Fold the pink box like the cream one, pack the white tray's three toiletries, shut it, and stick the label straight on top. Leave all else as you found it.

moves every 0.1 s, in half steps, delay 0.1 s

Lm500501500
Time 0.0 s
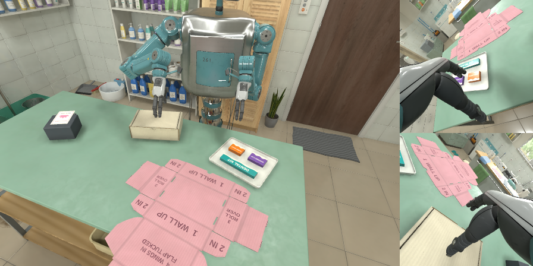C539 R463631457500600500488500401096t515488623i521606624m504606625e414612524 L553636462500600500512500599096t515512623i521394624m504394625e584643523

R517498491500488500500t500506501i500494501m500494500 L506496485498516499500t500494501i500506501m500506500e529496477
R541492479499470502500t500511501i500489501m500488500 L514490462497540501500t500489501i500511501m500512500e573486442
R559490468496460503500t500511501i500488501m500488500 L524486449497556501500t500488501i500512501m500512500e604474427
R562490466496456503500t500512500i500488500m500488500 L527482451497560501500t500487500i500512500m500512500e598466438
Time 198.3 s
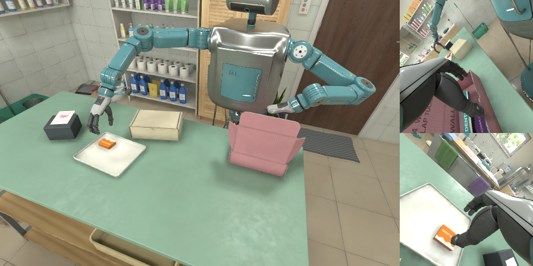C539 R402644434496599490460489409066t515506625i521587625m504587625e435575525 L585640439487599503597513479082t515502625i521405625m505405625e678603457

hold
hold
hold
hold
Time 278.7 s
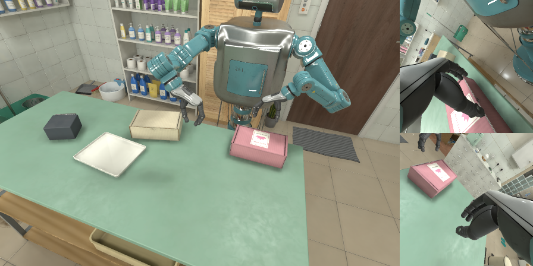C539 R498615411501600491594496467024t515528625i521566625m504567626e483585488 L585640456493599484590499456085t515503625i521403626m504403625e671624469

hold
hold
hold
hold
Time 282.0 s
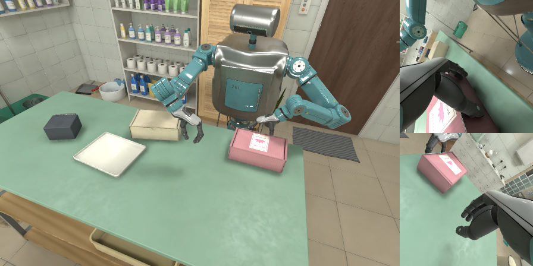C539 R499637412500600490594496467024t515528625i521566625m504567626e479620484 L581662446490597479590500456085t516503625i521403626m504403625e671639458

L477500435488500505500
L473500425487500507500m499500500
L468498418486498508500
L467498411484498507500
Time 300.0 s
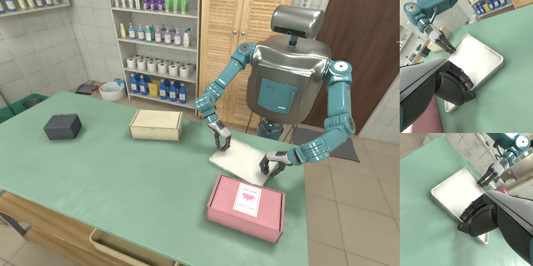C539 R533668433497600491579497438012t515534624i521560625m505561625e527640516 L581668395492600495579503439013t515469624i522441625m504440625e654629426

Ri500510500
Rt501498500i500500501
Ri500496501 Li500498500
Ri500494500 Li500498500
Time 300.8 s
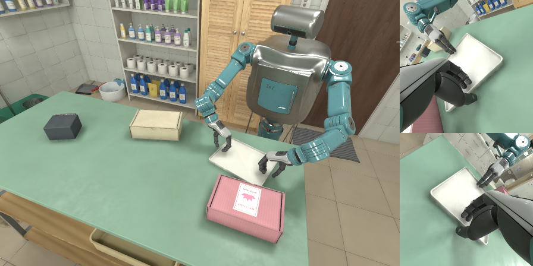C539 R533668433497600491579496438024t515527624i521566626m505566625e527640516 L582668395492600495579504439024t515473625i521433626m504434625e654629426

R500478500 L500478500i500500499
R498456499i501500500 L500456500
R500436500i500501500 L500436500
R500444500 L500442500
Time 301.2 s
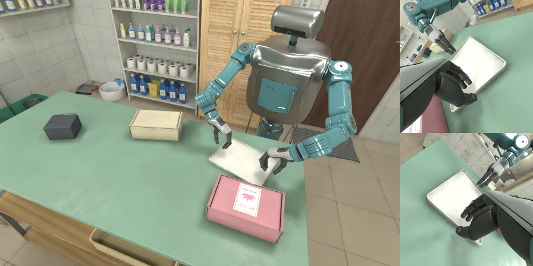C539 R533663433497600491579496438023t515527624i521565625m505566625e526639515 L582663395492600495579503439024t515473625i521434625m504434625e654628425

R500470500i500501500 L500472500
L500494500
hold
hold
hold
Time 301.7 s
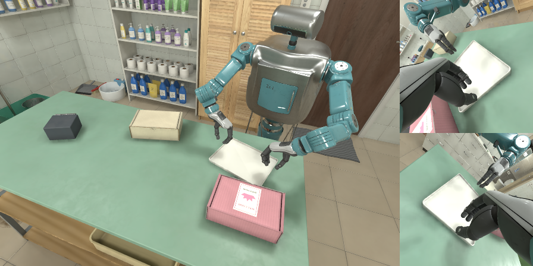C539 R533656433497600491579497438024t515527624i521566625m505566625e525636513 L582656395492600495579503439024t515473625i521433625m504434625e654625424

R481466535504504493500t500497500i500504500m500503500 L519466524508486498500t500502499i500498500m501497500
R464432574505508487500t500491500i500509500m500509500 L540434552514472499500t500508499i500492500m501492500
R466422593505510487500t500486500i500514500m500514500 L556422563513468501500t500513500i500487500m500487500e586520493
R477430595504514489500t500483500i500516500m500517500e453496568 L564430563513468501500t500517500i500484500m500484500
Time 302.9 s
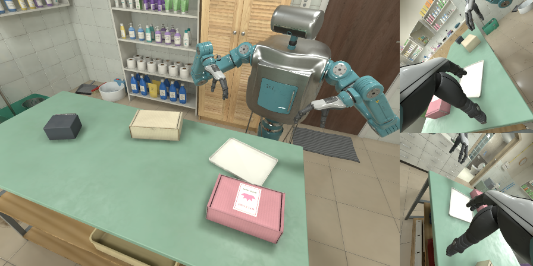C539 R532625487507599484546483413096t515488623i521605624m504606625e507636557 L623625427483598501598517494096t515512623i521398625m504394626e706628431

R498502499501502498500
hold
hold
hold
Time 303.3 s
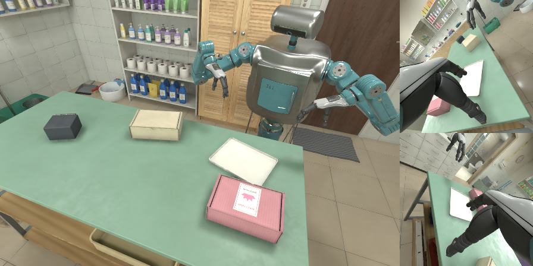C539 R532625488508598484544482412096t515488623i521606624m504606625e507636560 L624625428483598501598517494096t515512623i521398625m504393626e709627432

L498500499
hold
hold
R498500499
hold
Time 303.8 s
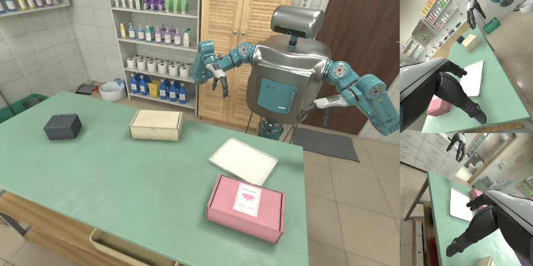C539 R532625488508598484544482412096t515488623i521606624m504606625e507636560 L624625428483598501598517494096t515512623i521398625m504393626e709627432

hold
hold
hold
hold
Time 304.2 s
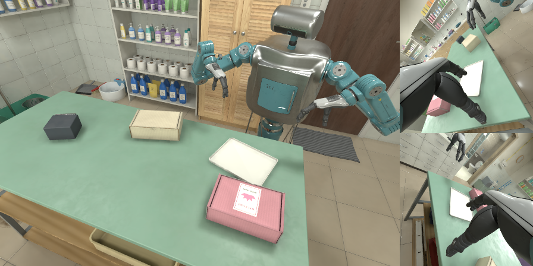C539 R532625488508598484544482412096t515488623i521606624m504606625e507636560 L624625428483598501598517494096t515512623i521398625m504393626e709627432

hold
hold
hold
hold
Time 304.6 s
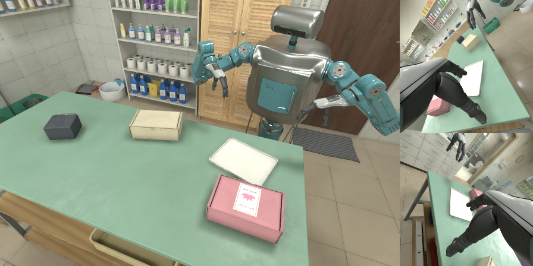C539 R532625488508598484544482412096t515488623i521606624m504606625e507636560 L624625428483598501598517494096t515512623i521398625m504393626e709627432

done
